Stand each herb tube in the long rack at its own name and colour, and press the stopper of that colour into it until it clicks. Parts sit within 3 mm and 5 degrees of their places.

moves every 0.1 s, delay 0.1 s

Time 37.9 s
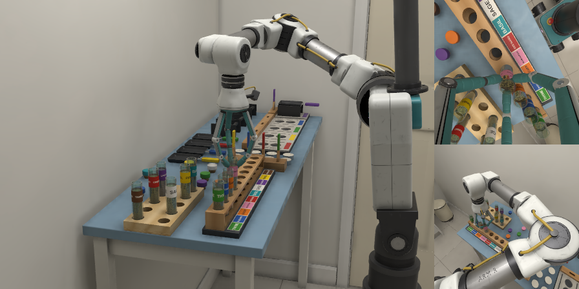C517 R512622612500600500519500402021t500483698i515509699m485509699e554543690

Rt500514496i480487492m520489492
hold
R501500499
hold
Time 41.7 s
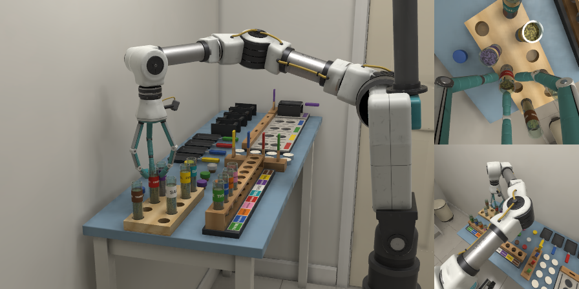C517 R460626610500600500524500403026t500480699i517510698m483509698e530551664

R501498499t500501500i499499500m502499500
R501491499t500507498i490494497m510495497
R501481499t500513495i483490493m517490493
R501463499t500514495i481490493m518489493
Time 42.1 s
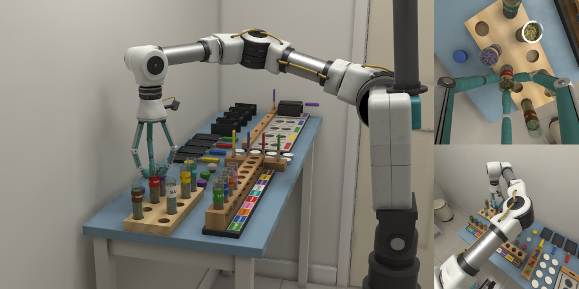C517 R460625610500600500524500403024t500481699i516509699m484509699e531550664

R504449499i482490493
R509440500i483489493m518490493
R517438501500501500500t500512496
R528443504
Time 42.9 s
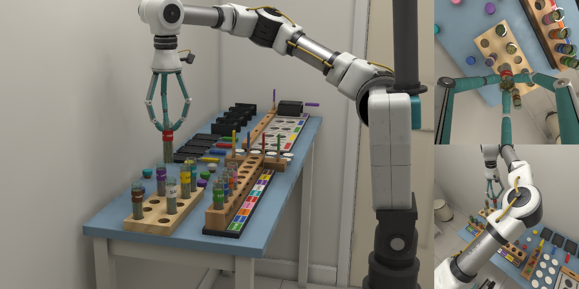C517 R477591614499600500522500402022t500482698i515509698m485508699e544533672

R564491512500502499500
R565496512
R564499512500502499500
R562507512
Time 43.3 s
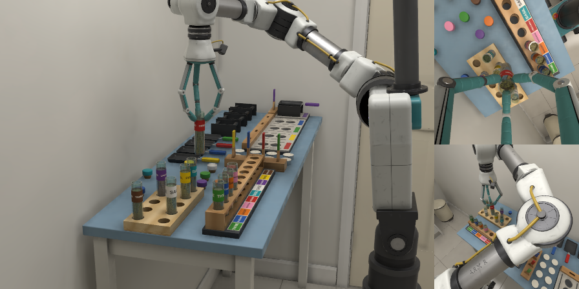C517 R496589618499600500520500402022t500482698i515509698m485508699e556532686

R556516510500502499500e534509531
R542531507e524514525
R526543504500502499500e513518518
R512543501
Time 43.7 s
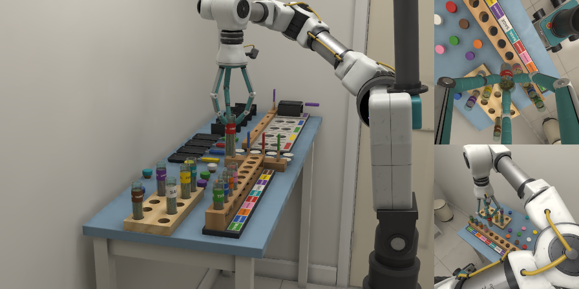C517 R514596622499600500518500402022t500482698i515509698m485508699e565536695

R504534499500502499500
R502519498
hold
Ri483489493m519491493
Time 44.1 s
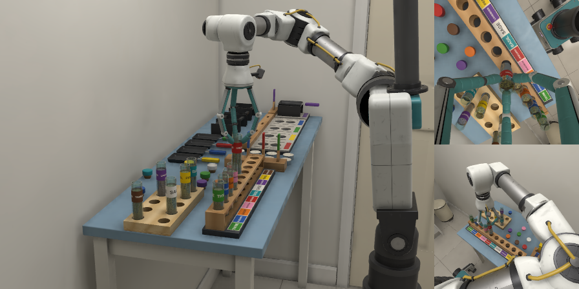C517 R516608623500600500516500401022t500482698i515509698m485508699e565540696

hold
hold
R501503498
R501508498
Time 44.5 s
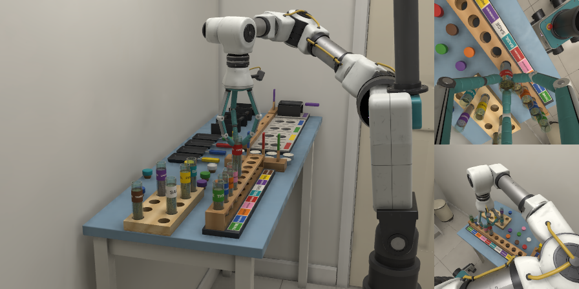C517 R516608623500600500516500401022t500483698i515509698m485509699e565540696

R500512499
R500514499
R500519499
R501524498
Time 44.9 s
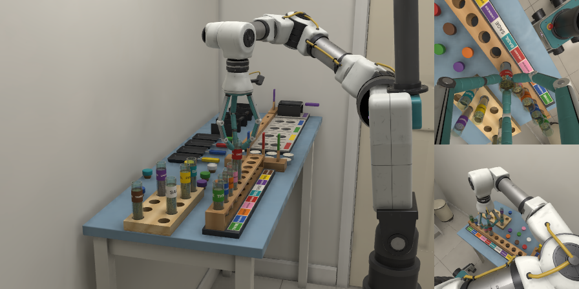C517 R515612623500600500516500401022t500483698i515509698m485509699e564542697

R501526498
R501524499
R501518499
R501512499
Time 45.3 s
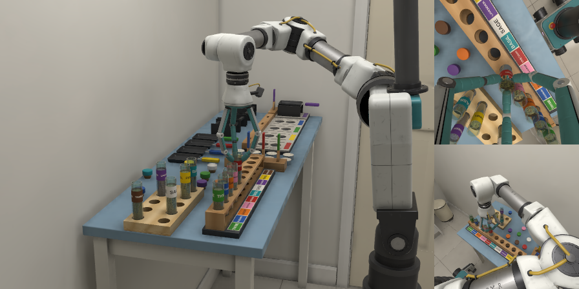C517 R516621623500600500516500401022t500483698i515509698m485509699e563546698

hold
R501502499t500511497
hold
hold
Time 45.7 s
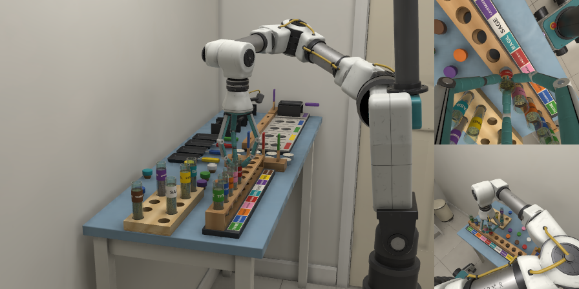C517 R516624623500600500516500401022t500482698i516509698m485509699e562547698

hold
Rt500508498i486492495m514493495
R500498498t500503499i495497498m505497498
Rt500499500i501500500m499500500
Rt500499500i501501500m499501500
R501499499t500499500i501501500m499501500
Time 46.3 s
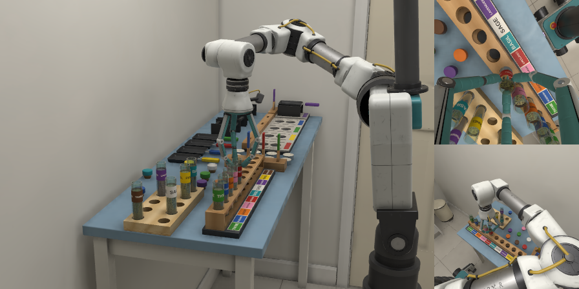C517 R515624623500600500516500401025t500481698i517509699m484509699e562547698

R501497499t500498500i502501500m499501500
R500490499t500494500i505503500m495503500
R497480499t500490500i508505500m491505500
R487471502501499500500t500492501i507504501e501488496
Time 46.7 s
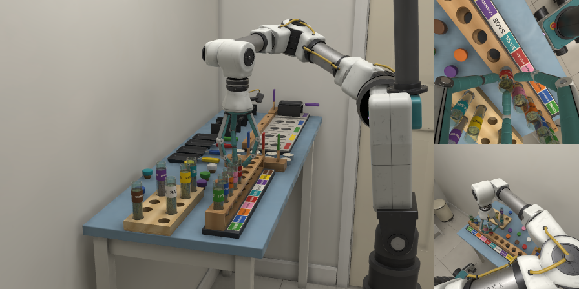C517 R515622623500600500516500401035t500476698i521512699m480512699e563546698

R474468506500498500500i505503501m495503501e497487492
R457476510500497500500t500498501
R445488514500497500500
R438500516501496500500
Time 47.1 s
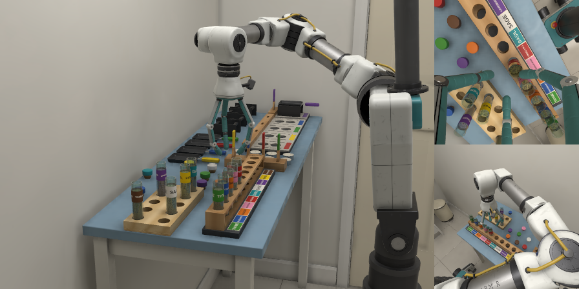C517 R505613625500600499518499402049t500469700i527515700m473516700e559542694

R440509516501496501500
R455515511501496501500
R472517506500497501500
R488513502
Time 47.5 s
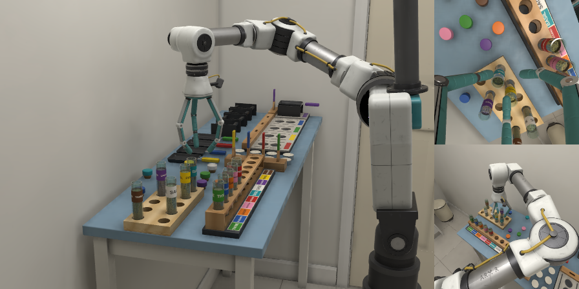C517 R485617631501600500523500403050t500469700i527515700m473516700e552546689

R496506500500499501500
hold
R501499499
hold
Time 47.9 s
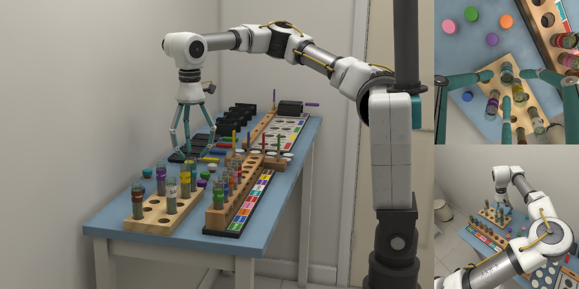C517 R484619631500600500524500403050t500469700i527515700m473516700e551547689

hold
R501511499t500506500i495497500m505497500
R501522499t500512500i490494500m510494500
R501523499t500512500i489494500m511494500
R500514498t500503499i495498499m505497499
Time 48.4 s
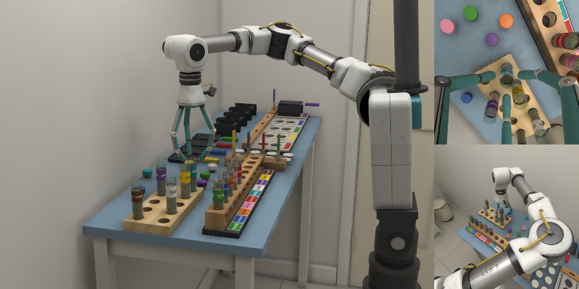C517 R484624631500600500524500403032t500478700i520511700m480511700e551550690

R501505498t500509497i489494496m511493496
Rt500503499i496498499m504498499
Rt500509498i489494497m511494497
R501498499t500514496i482490494m518490494
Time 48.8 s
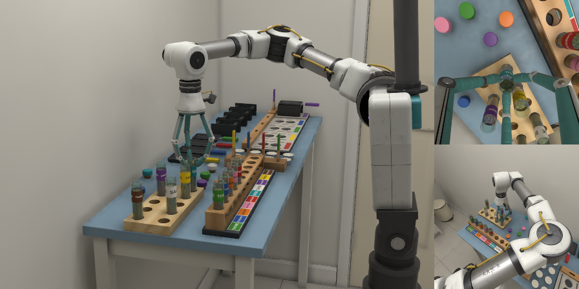C517 R484626631500600500524500403023t500482699i515509699m485509699e550550690

R501491499t500517495i479488492m521488492
R501481499t500516495
R502463498e506482498
R505448498e508477497
